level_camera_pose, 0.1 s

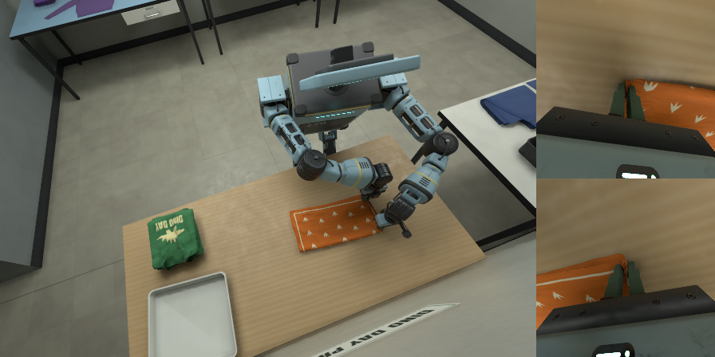R 392 1117 500, -5 100 -6, 98 6 20, 11. L 431 1117 354, -6 100 -2, -98 -6 -20, 6. Base. Camera 1131, -6 87 49, 100 7 0
R598779375495600494598506520011 L608779339494600498402494480006 B500500500

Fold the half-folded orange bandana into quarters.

R597780375495600494598506520007 L606780338494600499402494480003
